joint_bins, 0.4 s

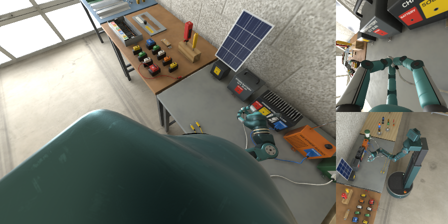R joints 33 17 82 92 -71 98, 591 -74 94, 64 51 -58, -46 -36 -81, 5, tips 0 -9 150, 10 6 150, -10 6 150. Torso joints 646. Base. Head 41 64. Camera 75 41 720, 33 29 -90, 66 -75 0

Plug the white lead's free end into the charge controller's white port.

150 116 146 127 118 135 17 128 128 128 128 128 127 128 129 128 128 149 129 141 128 128
